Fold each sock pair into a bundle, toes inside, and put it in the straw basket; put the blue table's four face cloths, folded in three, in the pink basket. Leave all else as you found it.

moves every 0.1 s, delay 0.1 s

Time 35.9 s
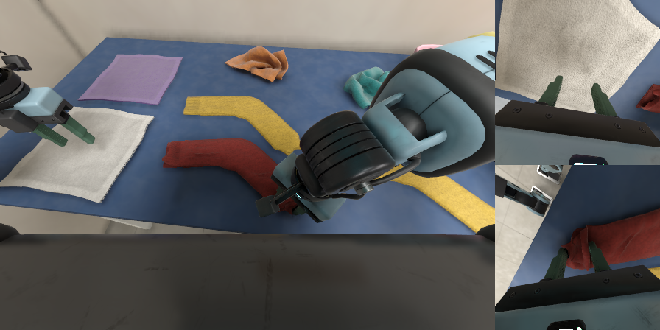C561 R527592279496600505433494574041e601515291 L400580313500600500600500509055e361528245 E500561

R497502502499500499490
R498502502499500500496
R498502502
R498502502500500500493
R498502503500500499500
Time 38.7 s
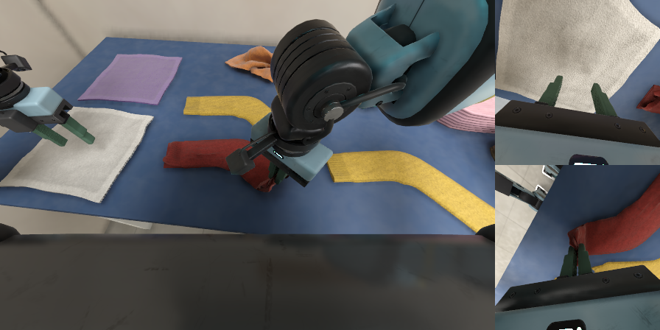C561 R518577288500600500428500569005e594508292 L400580313500600500600500509055e361528245 E500561

R489490512499495499500
R489491512499495498500
R489492512499495497500
R489492512498494497500
R488493514498494497500
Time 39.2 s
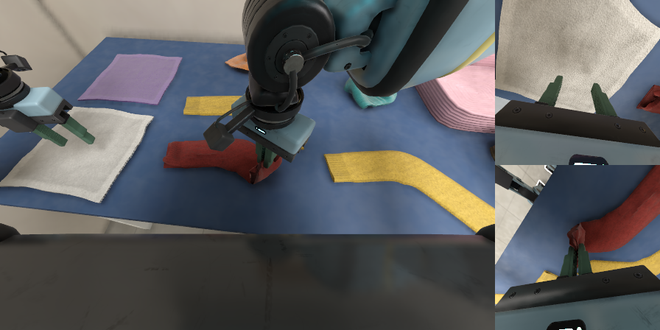C561 R512571294503600498422504562005e587506294 L400580313500600500600500509055e361528245 E500561

R488495515498495497500
R488496515498495497500
R488496515498495498500
R493498509
R498500503500499499500
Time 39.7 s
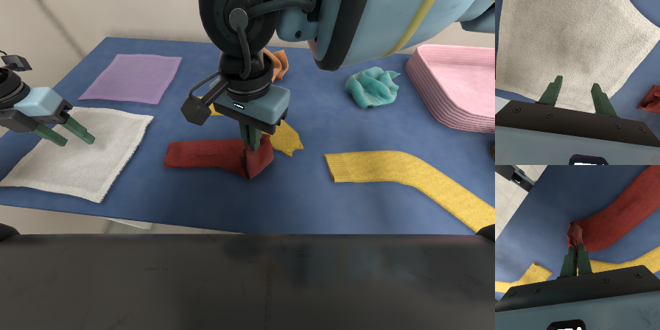C561 R506569302508600494417510555005e578507296 L400580313500600500600500509055e361528245 E500561

R500500500
hold
hold
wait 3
Re502507502
Re502516505
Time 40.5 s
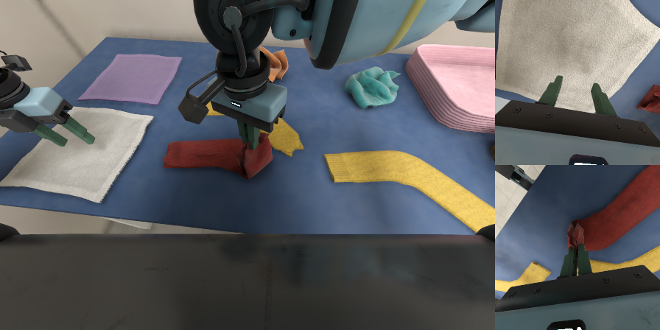C561 R506569302509599495417510555005e577507296 L400580313500600500600500509055e361528245 E500561

R499501501500499500500e501516505
R492502504500497499500e490506503
R485503507499496498500e481500502
R482504508499495497500
R482506508499494497500
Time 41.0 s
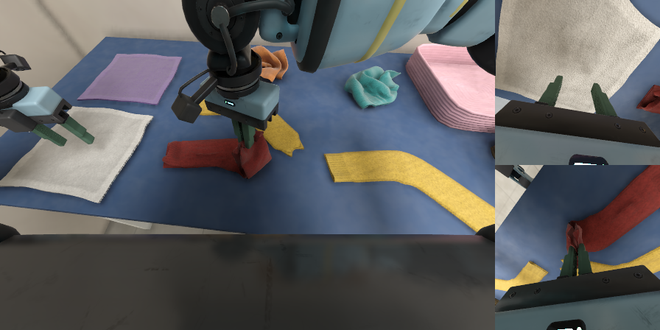C561 R502569304510599494415512552005e573512298 L400580313500600500600500509055e361528245 E500561

R483508508499494498500
R483508508499495498500
R483508507499495497500
R484508506499495497500
R484509506499495498500
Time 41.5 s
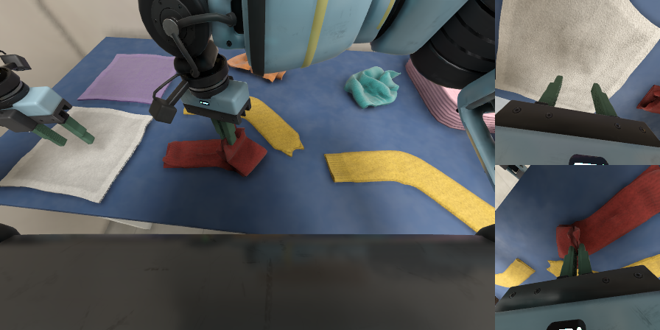C561 R493573308516598493411517543005e560515299 L400580313500600500600500509055e361528245 E500561

R484511506499495498500
R484512505499495497500
R485513505499495497500
R487515504499495497500
R490516503500495498500
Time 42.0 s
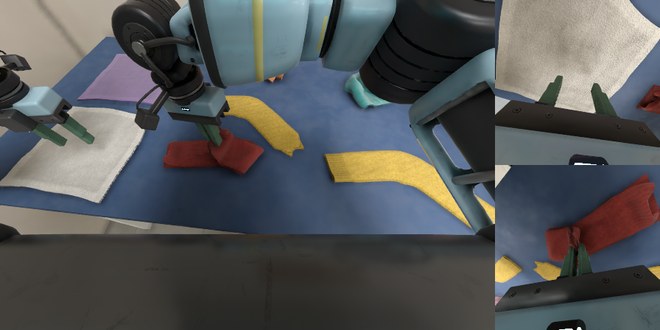C561 R485579311521597492409523534005e548519298 L400580313500600500600500509055e361528245 E500561

R492518502500497499500
R495518502
R497511501
R499504500
hold
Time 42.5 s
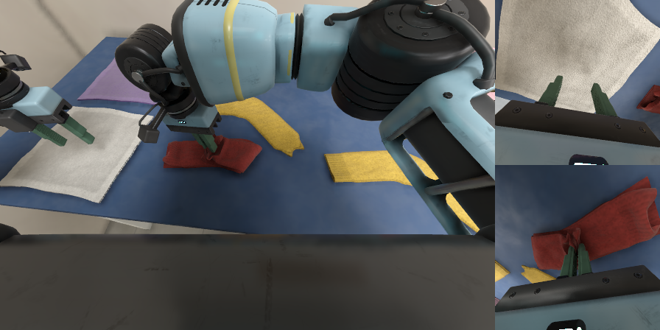C561 R481587312524597493408525530005e542524297 L400580313500600500600500509055e361528245 E500561

hold
hold
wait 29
R504502499
R507503498500499500510
R506503499500499500503
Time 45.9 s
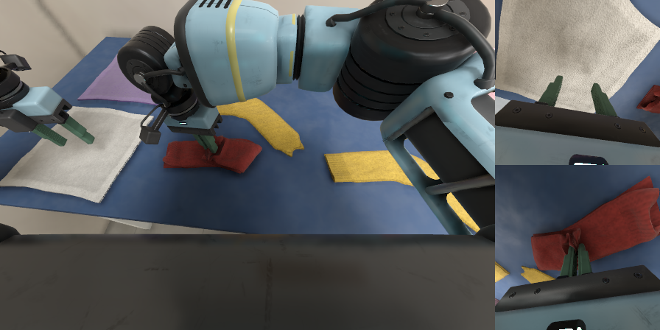C561 R482588312524597493408525530009e543525298 L400580313500600500600500509055e361528245 E500561

R501501500
R498500500500500499507
R497500501500500499516
R497500501
R497500501500500500506
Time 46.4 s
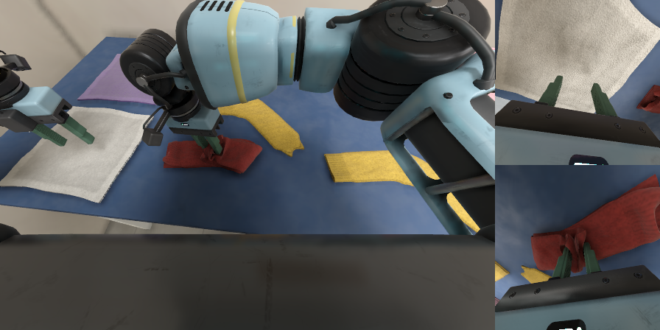C561 R482588312525597493408525530023e543525298 L400580313500600500600500509055e361528245 E500561

R496499501e497508500
R496499501e498509500
Re499512501
Re502512501
R500500500500500500504e503514501
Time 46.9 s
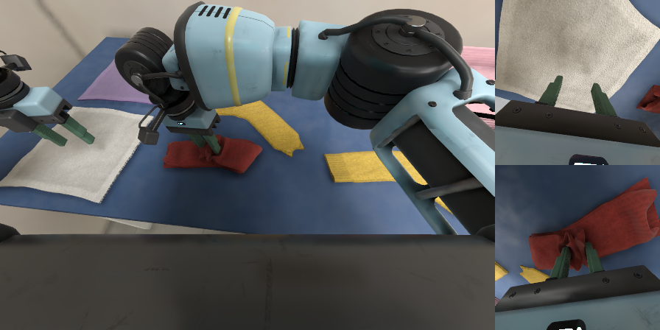C561 R480588312525597493408525530029e541528298 L400580313500600500600500509055e361528245 E500561

R499495501
R498492501
R497491501
Re498505500
Re501513500
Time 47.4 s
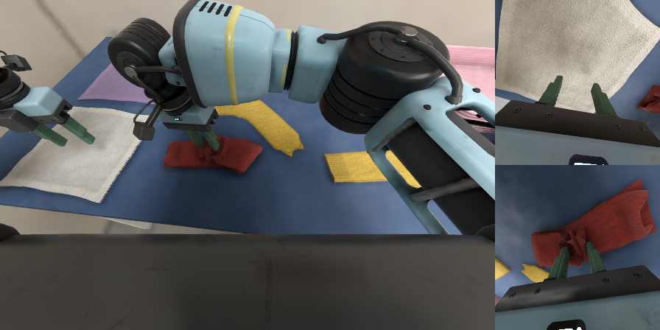C561 R480585313524597493408525530033e541531298 L400580313500600500600500509055e361528245 E500561

R499497500500500500503
R497488501
R497486501
hold
hold
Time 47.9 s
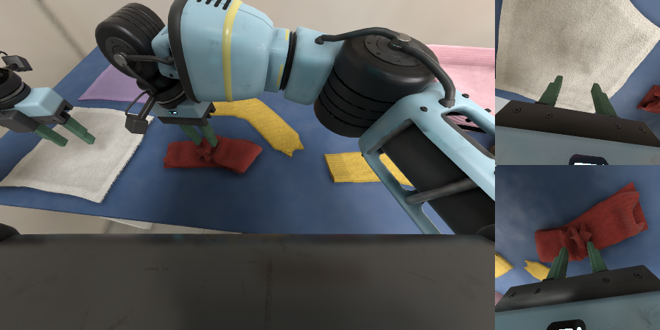C561 R479581313525597493408525530036e540532297 L400580313500600500600500509055e361528245 E500561

R500500500
hold
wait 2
R508482500500499504508e517477503 L503497500
R517465499501497507515e532460505 L506493500e501496501
R524464498502497508500e540466505 L510492499e502499505
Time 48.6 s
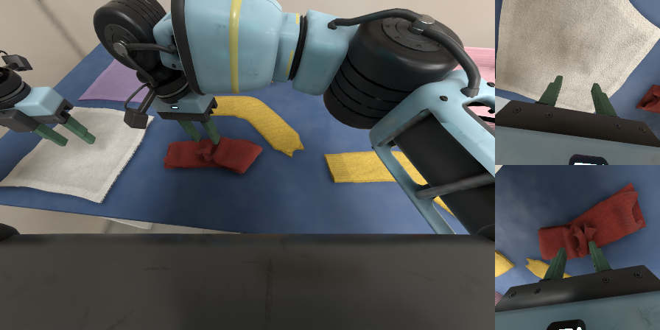C561 R481576313521598494407522529050e542529298 L401579313500600500600500509055e362528245 E500561

R526474497502499507505e541483504 L512495499e502500506
R530482498502502506500e542492504 L516497500
R535489498501504505505e545495502 L520498500
R541492498501505505500 L524498499
R544493498501506505505 L527498499
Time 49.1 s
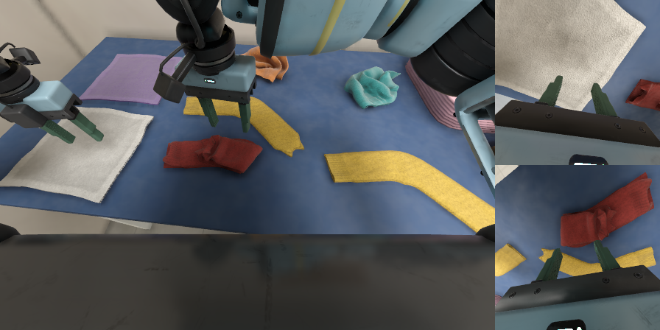C561 R497564312509600498405509531061e565517300 L409576312500600500600500509055e363526249 E500561

R545494498501506504500 L529498500
R546496498501506504505 L530499500
R545498498501506504500 L529500499
R544499497501506503500 L528500499e511491517
R543500497500506501500 L527501499
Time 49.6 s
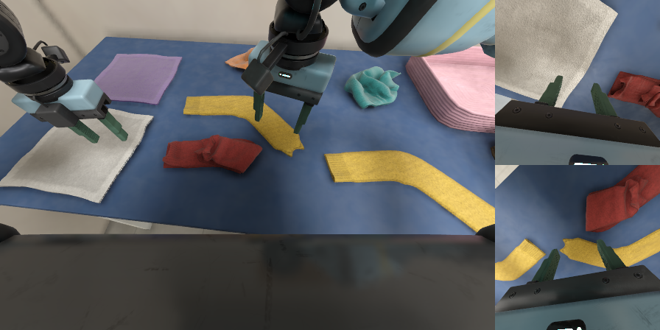C561 R521562310500600500409500542071e593519295 L425576312500600500600500509055e367523258 E500561

R544500496499505500504e540500480 L527502500
R544500496499505500500e539502478 L527504500
R543500496500505500503e536504477 L527504500
R543501495500506499500e534506476 L528506500
R543499494500506499500e533503473 L528506500
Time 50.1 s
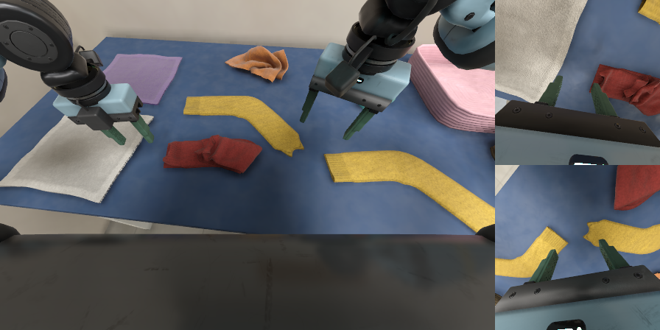C561 R545562308499600500414499550078e615521284 L439578312500600500600500509055e374520268 E500561

R544499494500505500500 L528507500
R541500494500505500500 L526508500
R525500497 L516505500
R508500499500501499503
L499500500
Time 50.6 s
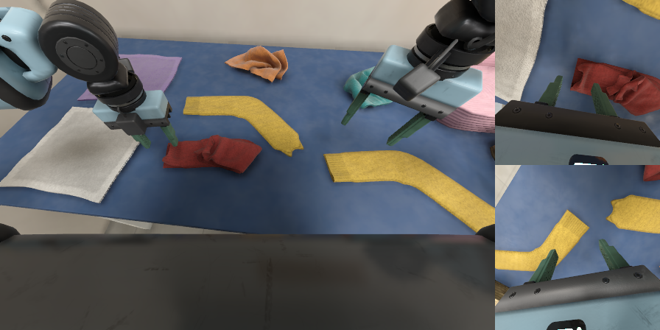C561 R563562305499600500418499557078e630524270 L451581312500600500600500509055e382520277 E500561

hold
hold
hold
hold
L501506500500500499495
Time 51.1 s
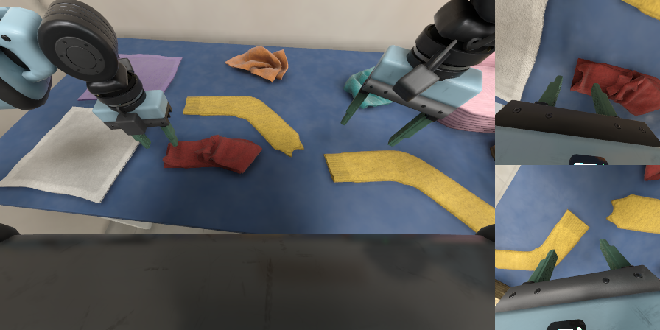C561 R563562305500600500418500557081e630524271 L451581312500600500600500509055e382520277 E500561

L503512499500501497490
L503514499500501497500
L502512500500501497500
L501511500
L501510500
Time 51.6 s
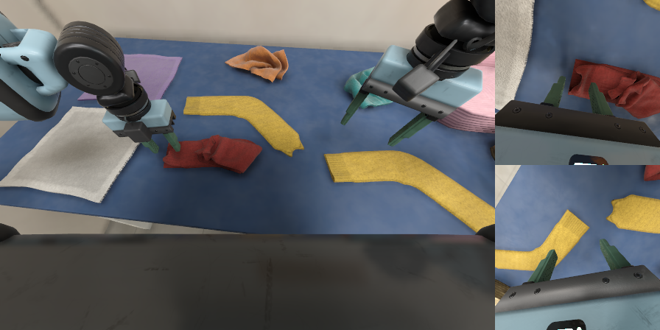C561 R563562305500600500418500557081e630524271 L452587312504600500600496507045e381523277 E500561

L501509500500500499500
L500509500
L500508500
L500507500
hold
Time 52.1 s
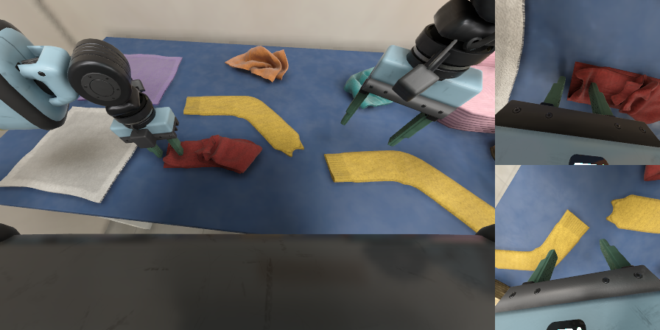C561 R563562305500600500418500557081e630524271 L453591312506600500600494507045e381526277 E500561

hold
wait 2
L500502500500500501493
L501502500
L502502500500500500493
L502502500
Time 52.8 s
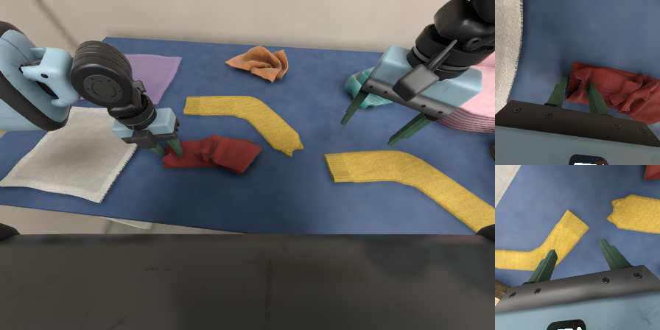C561 R563562305500600500418500557081e630524271 L453592312505600500600495507038e381526277 E500561

L501502500500500501495
L502502500e504497504
L502502500500500501494e503497503
L503502500e503498502
L502502500499500500492
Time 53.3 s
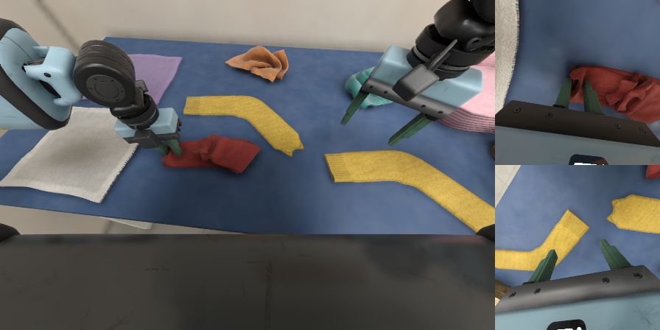C561 R563562305500600500418500557081e630524271 L454592312505600501600495507022e382525278 E500561

L503502500
L502502500500500500496
L503502500
L503502500500500500496
L503502500
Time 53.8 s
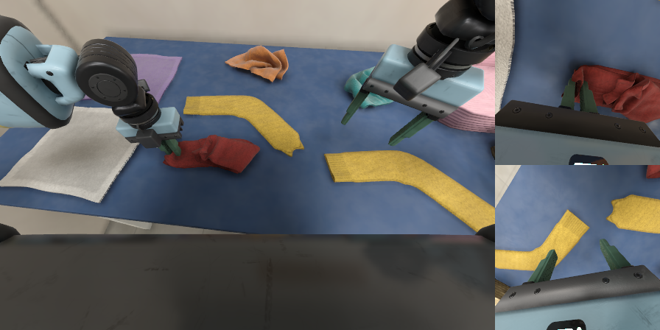C561 R563562305500600500418500557081e630524271 L455591312506600501600494507011e383524279 E500561

L503502500
L503502500
hold
L501502500500500500490
L501502500
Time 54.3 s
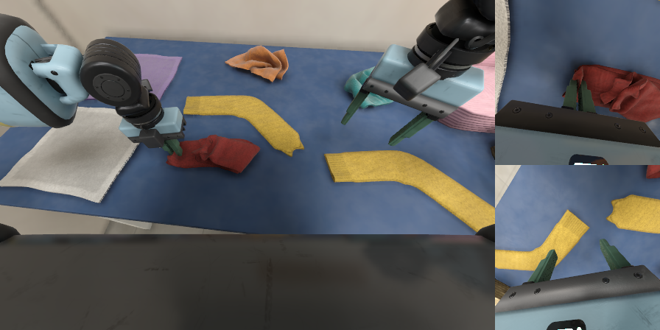C561 R563562305500600500418500557081e630524271 L457591312506600501600494507006e384524279 E500561

hold
hold
hold
R503500500 L502493500499500502500
R507500500 L503485500499500504500
R508500500 L505481500500500504500
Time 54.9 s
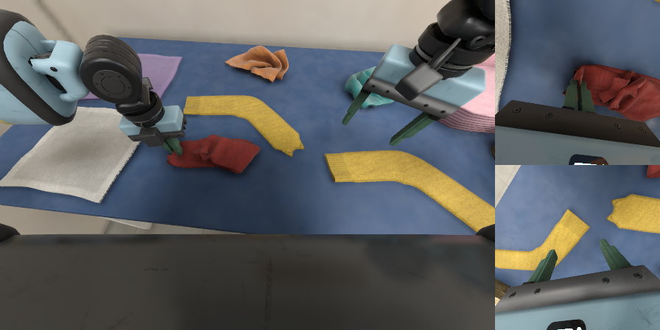C561 R564562305500600500418500557081e630524270 L457589312504600500600496507004e385524280 E500561

R507500500 L506482500500500504500
R506500500 L508483500500501506500
R506501501 L510485501500501507500
R505501501 L513486501500501507500
R505500500 L515487500499501507500e525486513
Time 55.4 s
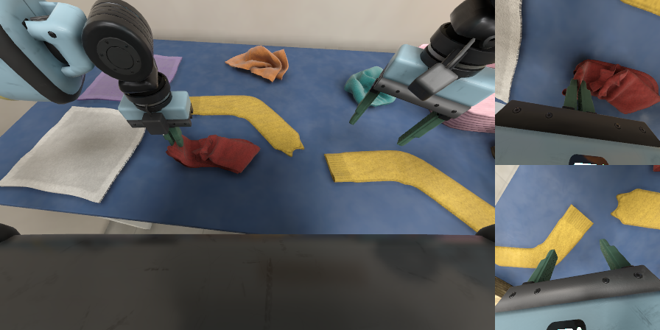C561 R568562305500600500418500557081e632524268 L462580312494600500600506506004e391518284 E500561

R505500500 L516490500500500507500e526485512
R506500500 L516492500500501508500
R506500500 L516493501500501509500
R507500500 L517493501500502509500
R507500500 L518494500499502509500
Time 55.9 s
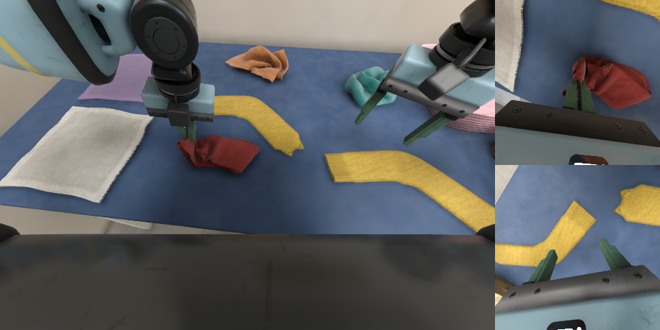C561 R571562305500600500418500557081e634525266 L470575312479598500598521504004e406511291 E500561

R507500500 L518496500499501509500
R507500500 L517497500500501510500
R506500500 L517499500500502510500
R506500500 L517501500500502510500
R505500500 L517504500499501510500
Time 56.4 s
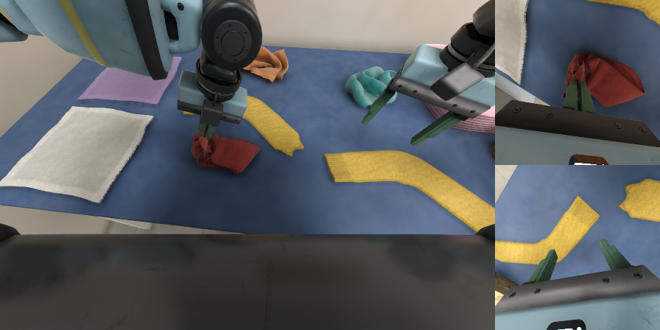C561 R574562305500600500418500557081e636526263 L480573312462593500593538501004e424508296 E500561

R505500500 L517506499499501509500e537500504
R504500500 L517507499499502509500e538494500
R504500500 L516507499500502510500e538492497
R504500500 L515508499500501510500
R504500500 L515508499499501509500e531512501
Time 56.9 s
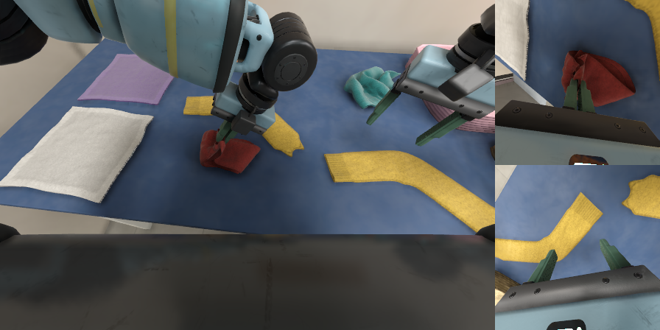C561 R577562305500600500418500557081e637526261 L489577311446584500584554498004e444507297 E500561

R503500500 L514510499498502509500e529518502
R502500500 L513512499499502509500
R502500500 L512512499499502508500e526516499
R502500500 L508507499499501505500e516514500
Re500498499
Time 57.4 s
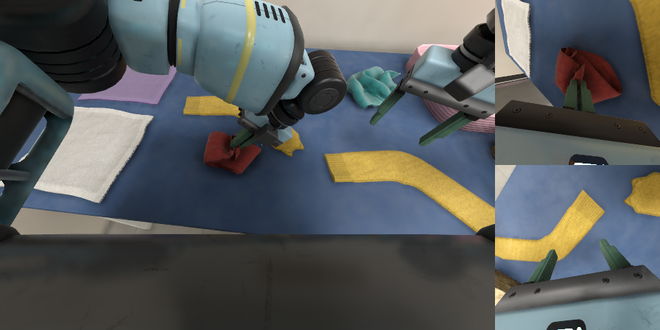C561 R578562305500600500418500557081e637526260 L496582311434575500575566495004e459514297 E500561

L500500500
hold
L500501500500500501500
L500500500
hold
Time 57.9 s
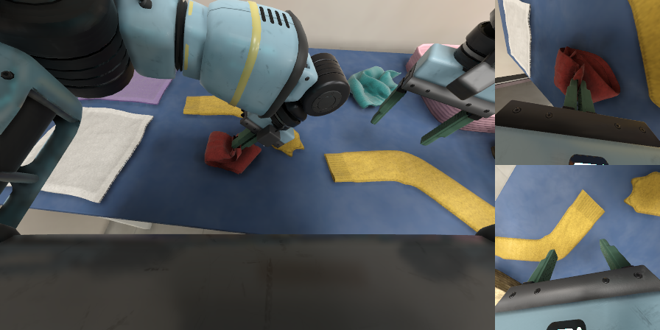C561 R578562305500600500418500557081e638526260 L496582311433574500574567495004e461516297 E500561

hold
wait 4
L502505500
L505510499500500500510e504510501
L503507499500500500506
L499501500500500500507
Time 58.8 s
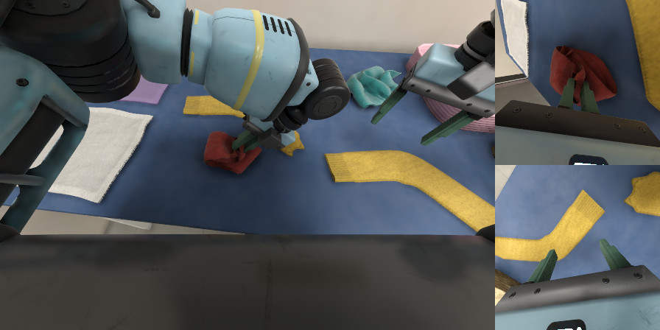C561 R578562305500600500418500557081e638525260 L497584310433574500574567495014e462517297 E500561

L497497501
L497497500500500499508e499492499
L503497500500500496500e498486497
L510498500500500492509e499487497
L516498500500500490500e499492498
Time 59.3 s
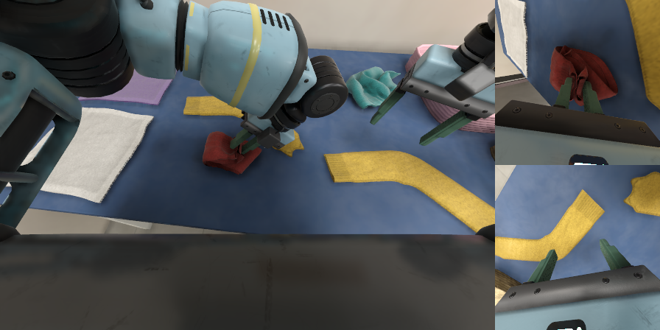C561 R578562305500600500418500557081e638526260 L498584311436577500577564495023e461516297 E500561

L519497500500500489504e498495499
L516494500500500488500
L510491500501499488506
L505483500501498488500
L503475500501498489507
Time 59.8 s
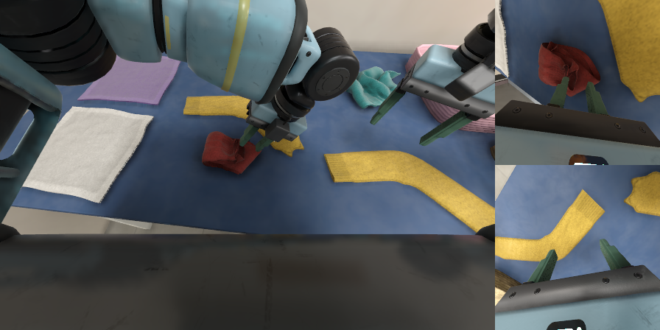C561 R578562305500600500418500557081e638526260 L505581311454589500589546496033e458512297 E500561

L502472500501498489500
L501473500501497489500
L494477501500498490500e474486497
L485481504500499491500
L473484506500500491500
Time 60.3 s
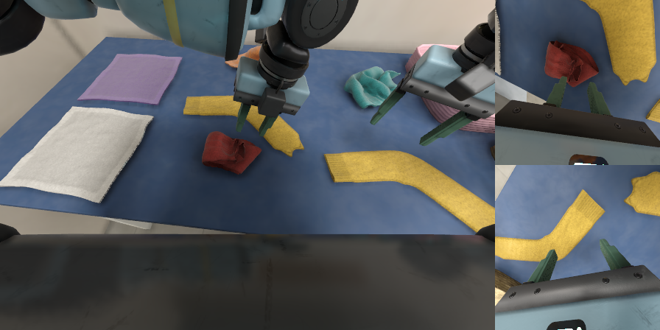C561 R578562305500600500418500557081e638526260 L504567311472596500596528500040e445504296 E500561

L462485509500500491504
L455487510500500492500
L452490511500500492500e444501488
L454494511500500493500
L457497511500500494500
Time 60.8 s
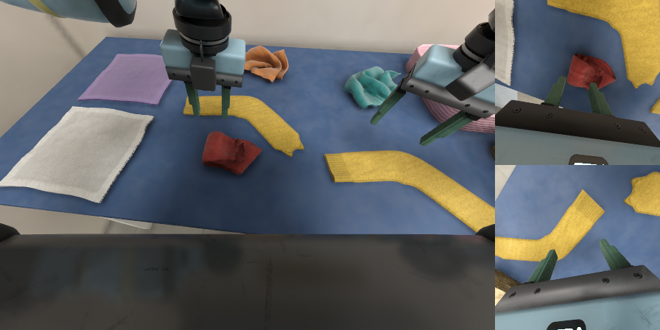C561 R578562305500600500418500557081e638526260 L482560316488599500599512500044e418503292 E500561

L460500512500500495500
L461500512500500496500
L461500513500500497500e470507485
L461500514500500497500e473505484
L461500514500500497500
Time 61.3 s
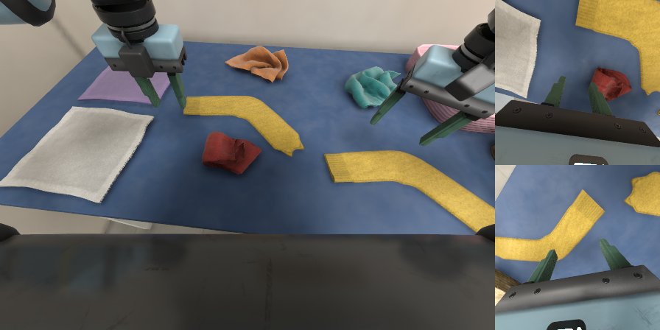C561 R578562305500600500418500557081e638526260 L461560323497600500600503500044e397508285 E500561

L463501513500500498500
L477500509500500499500
L492500504
L500500500
hold
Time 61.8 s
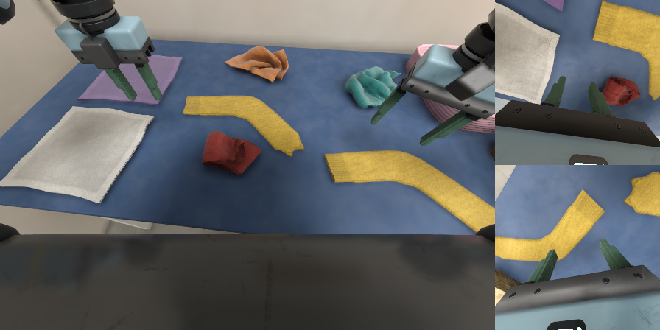C561 R578562305500600500418500557081e638526260 L448560328500600500600500500044e388511279 E500561

R497500500500501500504 L499500500
R482500502500505500500 L496500500
R466500504500509500510 L493500500
R458500505499511500500 L490500500
R457500504499511500505 L490500500
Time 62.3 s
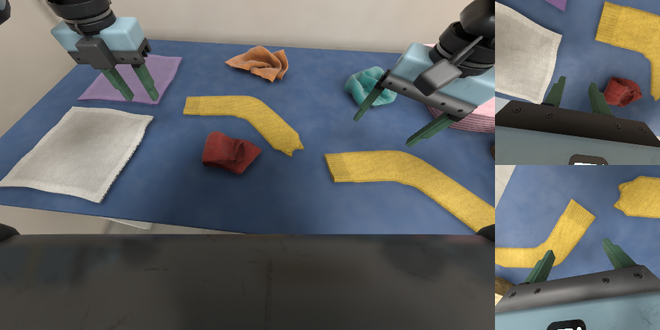C561 R569562306500600500424500565091e634525266 L446560327500600500600500500044e387512278 E500561

R458500504500511501500e473491528 L491500500
R458500504500511501506e472490526 L490500500
R458500503500511500500e471491525 L489500500
R458500503500511500505e467493525 L489500500
R458500504500511500500e467494523 L489500500
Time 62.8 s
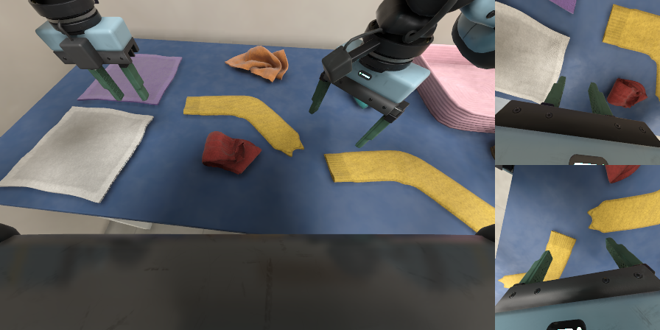C561 R546562308501600500439501579107e619520281 L440560328500600500600500500044e384513276 E500561

R459500504500512501503e467493520 L489500500
R459501503500512501500 L489500500
R459501503500512500500 L488500500
R458503503500512500500 L488500500
R459504503501513500500 L488500500
